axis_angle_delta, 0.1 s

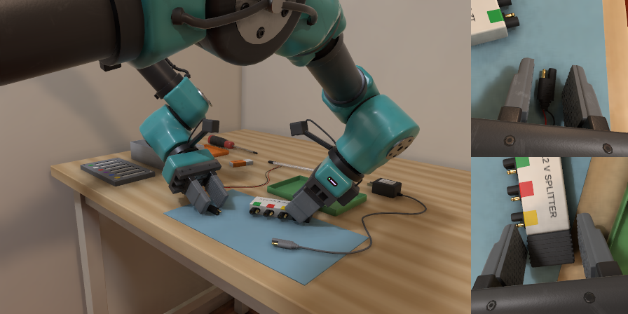R 745 -62 25, -33 55 -77, 87 50 -1, 51. L 634 56 24, 4 -83 -56, -100 -5 0, 31. Camera 275 -462 279, 60 75 -26, 78 -62 1

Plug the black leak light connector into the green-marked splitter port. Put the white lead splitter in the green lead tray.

right position: 0.0 0.0 0.0; gripper: 1.1
left position: 0.0 0.0 -0.1; gripper: 0.0
